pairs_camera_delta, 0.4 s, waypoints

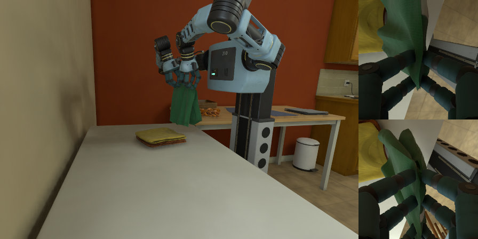R -8 -184 1088, 35 91 24, 78 -42 47, 1, tips 19 -9 128, 19 9 129, -19 10 130, -19 -7 128. L 57 -164 998, 14 84 53, 78 -42 46, 1, tips 17 9 129, 19 -8 129, -19 -8 129, -19 9 129. Base. Camera 325, 4 -98 -21

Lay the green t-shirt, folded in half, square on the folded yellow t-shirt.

R: position x=+1 y=+0 z=-3 rotation rx=+0.1 ry=-0.1 rz=+0.0 grip=-1 thumb thumb_x=-1 thumb_y=+22 thumb_z=-13 index index_x=+0 index_y=-35 index_z=-26 middle middle_x=+0 middle_y=-37 middle_z=-27 ring ring_x=+0 ring_y=+33 ring_z=-26 | L: position x=+1 y=+0 z=-3 rotation rx=+0.1 ry=-0.1 rz=+0.0 grip=-1 thumb thumb_x=+1 thumb_y=-25 thumb_z=-15 index index_x=+0 index_y=+35 index_z=-27 middle middle_x=+0 middle_y=+35 middle_z=-27 ring ring_x=+0 ring_y=-36 ring_z=-27 | base forward=+0 left=-3 turn_left=+0.1
